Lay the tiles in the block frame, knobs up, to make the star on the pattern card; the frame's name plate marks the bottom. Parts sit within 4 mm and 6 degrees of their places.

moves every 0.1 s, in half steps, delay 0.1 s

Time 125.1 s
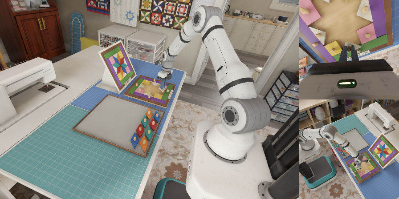C536 R543651495500600499564501577011e563525433

R502532501503500500500
R500524500
R500518497
hold
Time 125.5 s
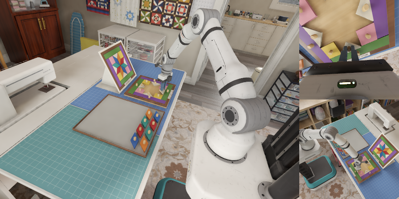C536 R544655495500600500564500577011e563528435

R500512500
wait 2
R500506500
R500500500
R496502502
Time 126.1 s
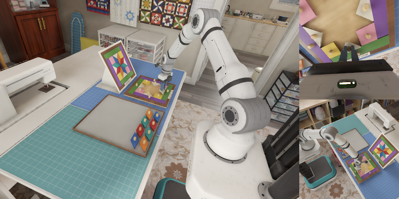C536 R544654495500600500564500577011e563528435

R493508505
hold
hold
hold
